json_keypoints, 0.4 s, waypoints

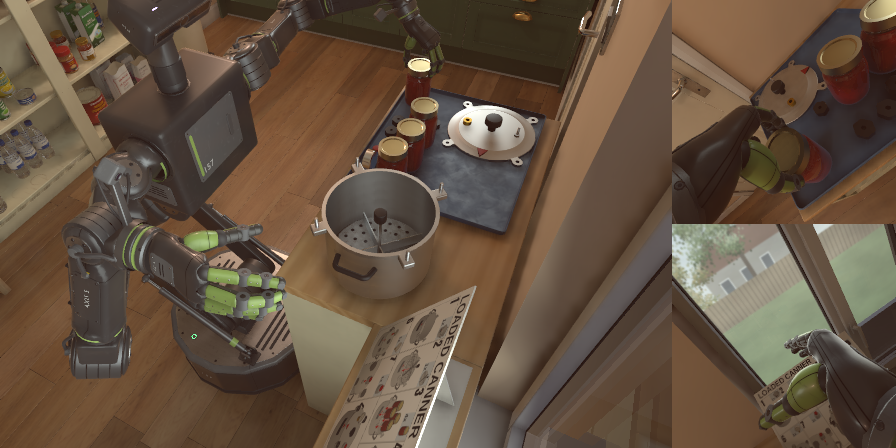R 476 -338 413, 69 68 -25, 72 -66 20, 96, tips 15 -12 123, 21 106 124, 4 106 125, -13 107 122, -28 104 102. L 371 572 128, 0 0 -100, -99 16 0, 65, tips 16 -6 125, 24 -86 126, 6 -86 125, -10 -40 64, -21 -39 58. Base. Camera 738 -608 898, -32 56 -77, 89 45 -4
{"right": {"points": [393.0, -419.9, 442.3, 434.1, -300.1, 400.9, 517.8, -376.9, 424.4], "thumb": [14.9, -12.0, 123.1], "index": [21.1, 105.7, 124.2], "middle": [4.0, 106.3, 125.3], "ring": [-12.5, 106.7, 121.6], "little": [-28.2, 104.4, 102.2]}, "left": {"points": [371.4, 571.8, 247.7, 329.2, 578.9, 127.8, 412.9, 565.3, 127.6], "thumb": [15.8, -6.2, 124.9], "index": [24.0, -85.7, 125.7], "middle": [6.3, -86.3, 125.3], "ring": [-9.9, -40.2, 63.5], "little": [-21.0, -39.2, 57.5]}, "base": [0.0, 0.0, 0.000]}

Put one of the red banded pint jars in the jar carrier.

{"right": {"points": [392.4, -420.7, 442.3, 433.5, -300.9, 401.0, 517.2, -377.7, 424.5]}, "left": {"points": [375.7, 551.4, 328.4, 341.4, 557.4, 208.4, 410.3, 546.2, 208.5], "thumb": [17.5, -44.3, 117.7], "index": [22.0, -65.8, 123.7], "middle": [5.3, -67.2, 121.3], "ring": [-9.9, -40.2, 58.8], "little": [-20.0, -39.2, 54.5]}, "base": [0.4, -0.6, -0.001]}
